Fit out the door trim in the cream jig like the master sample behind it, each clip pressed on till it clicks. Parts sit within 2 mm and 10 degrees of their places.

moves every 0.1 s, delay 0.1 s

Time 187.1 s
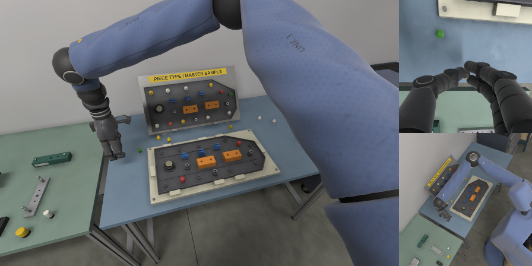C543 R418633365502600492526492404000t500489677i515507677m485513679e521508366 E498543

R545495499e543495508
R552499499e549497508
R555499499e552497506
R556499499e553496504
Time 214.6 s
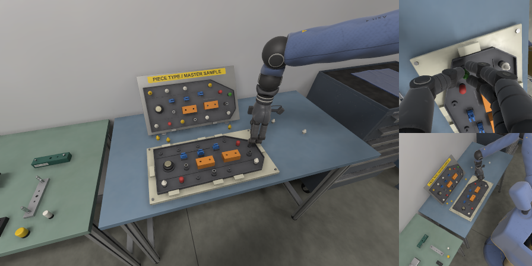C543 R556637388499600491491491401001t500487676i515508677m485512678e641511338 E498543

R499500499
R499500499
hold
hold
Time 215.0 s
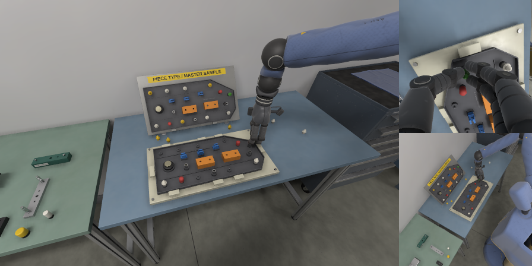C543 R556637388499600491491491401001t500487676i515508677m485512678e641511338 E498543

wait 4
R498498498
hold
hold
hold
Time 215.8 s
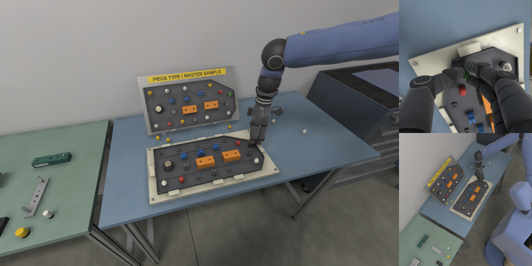C543 R555637388499600491491491401001t500487676i515508677m485512678e641511338 E498543

R499500500
R499501500
R499502499
R499502499
R499502499
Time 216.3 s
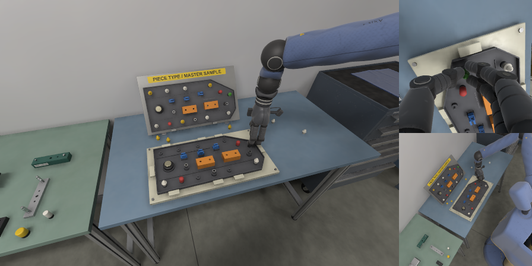C543 R555639388499600491491491401001t500487676i515508677m485512678e641512338 E498543

R499502499
hold
hold
hold
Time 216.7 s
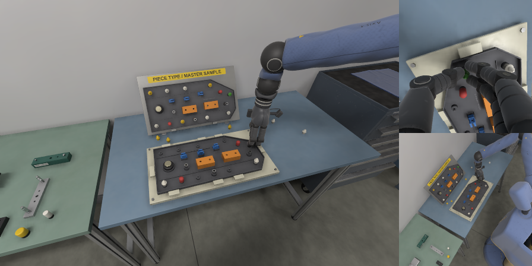C543 R555639388499600491491491401001t500487676i515508677m485512678e641512339 E498543

R499502499
R499505499e499502502
R499507499
R499507499
R500509499
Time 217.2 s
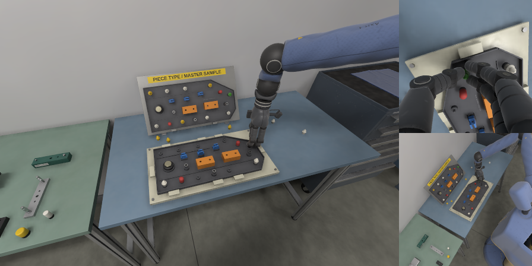C543 R555641388499600491491491401000t500488675i515508677m485512677e640513339 E498543

R500509499
R500509499
hold
R499509498
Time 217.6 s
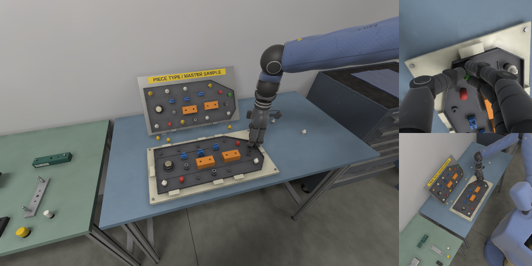C543 R555642389498600491491491401000t500489674i515508677m485513677e641513340 E498543

hold
R500508498m500496500
R500504498m500499500
R499500498t500499500i500501500m500501500
R499499498t500498500i500503500m500502500
R499498498t500496500i500504500m500503500
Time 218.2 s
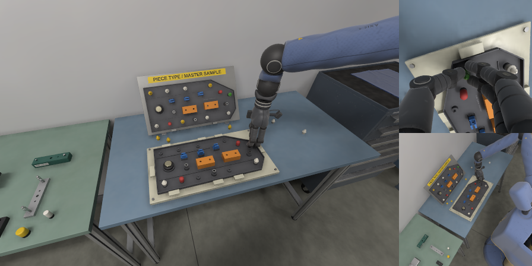C543 R555641388498600491491491401001t500488674i515509677m485514677e641513339 E498543

R499495498t500495500i500505500m500505500
R499491498t500492502i500509501m500506501
R499487498m500503501
R499483499t500498502i500504501m500500501
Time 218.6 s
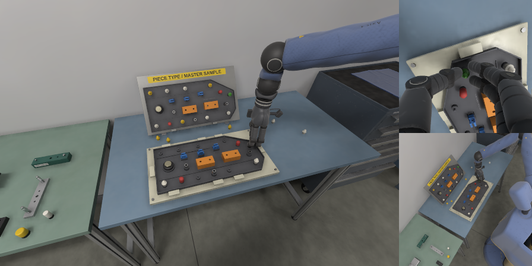C543 R555638388499600491491491401015t500480676i515517678m485519678e641512338 E498543

R502480500500502500500
R506481501500505500500e504492492
R515487504500508500500
R526494508500510500500
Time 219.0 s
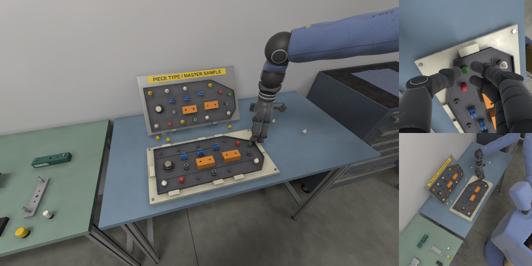C543 R559631389498600491484491402015t500481677i515518678m485518678e643508335 E498543

R540499513500510500500
R549500516500510499500e523508481
R554499517500511499500e522507480
R554498518501511499500e521509481
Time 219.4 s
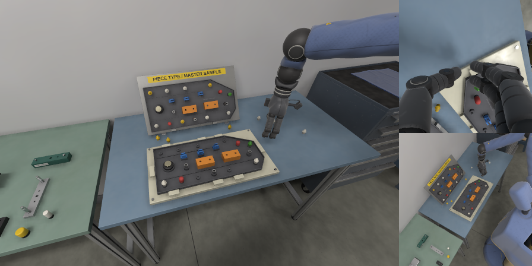C543 R575632394497600491472491405015t500481677i515518678m485518678e650511329 E498543

R554498518501511499500e519510483
R555499518501511499500e516508485
R555499518500510499500e513507487
R554499517500510499500e511507489
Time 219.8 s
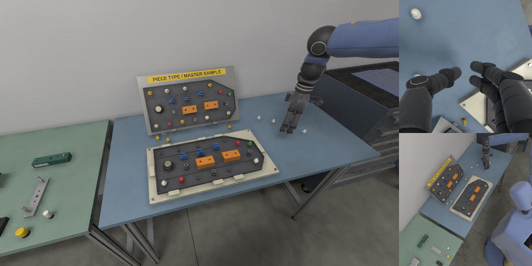C543 R601632403495600492455491411015t500481677i515518678m485518678e659514319 E498543

R552498517501511499500e509508492
R551499517501511498500e507507494
R546502515501511498500e505508497
R539506513500510499500e503511501
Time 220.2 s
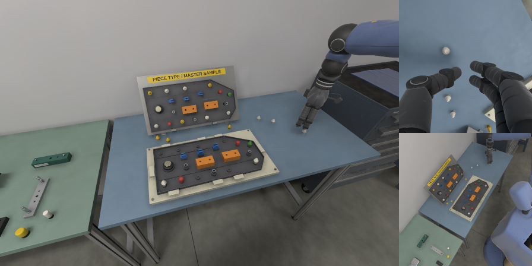C543 R622632410495600493442491419015t500481677i515518678m485518678e663517316 E498543

R527513509500511499500e502512503
R516519505500510499500e501513504
R506517501501508499500e501510503
R501511499501506499500e501508502
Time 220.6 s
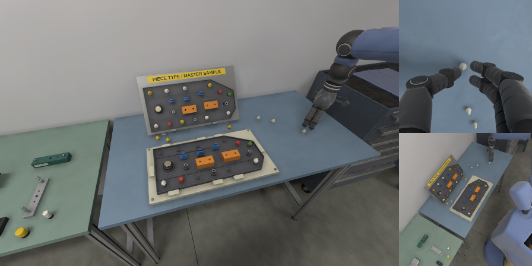C543 R630639413494600493431491428015t500481677i515518678m485518678e663521316 E498543

R499503499e500506503
hold
hold
hold
R498503498
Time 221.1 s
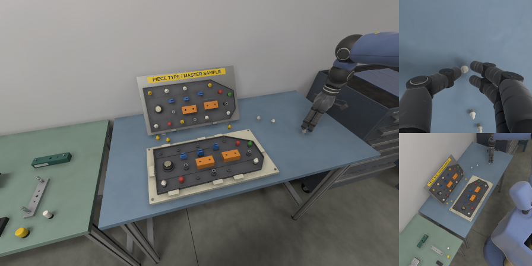C543 R630641413494600494429492430015t500481677i515518678m485518678e664522316 E498543

R498508498
R499511498
R499511499t500504500i500496500m500496500
R499509499t500505500i500495500m500495500
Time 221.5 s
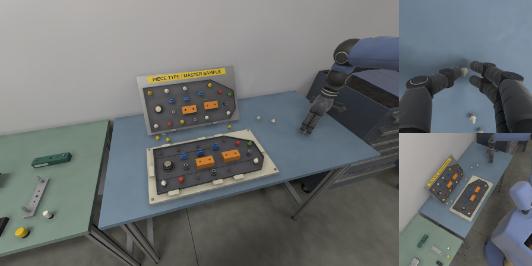C543 R630645413494600494429492430013t500482677i515517678m485518678e664524317 E498543

R499505499t500505500i500495500m500495500
R499501499t500505500i500495500m500495500
Rt500505500i500495500m500495500
Rt500499500i500495500m500499500
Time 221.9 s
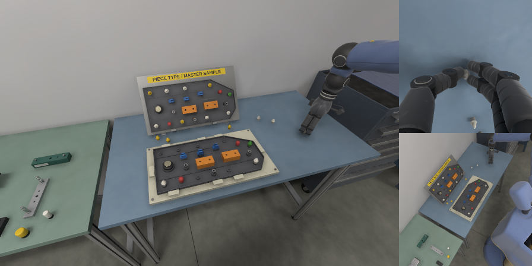C543 R630647413494600494429492430002t500487677i515511678m485513679e664525317 E498543

Rt500502499i500499499m500498499
Rt500505498i500498499m500495498
Rt500506498i500499499
R499496499i500498499
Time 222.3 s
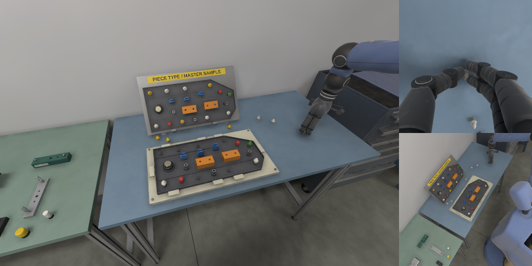C543 R630647413494600494429492430000t500488677i515508677m485513678e664525317 E498543

R499492499t500505498m500494498
R499486499
R499482499
R499482499
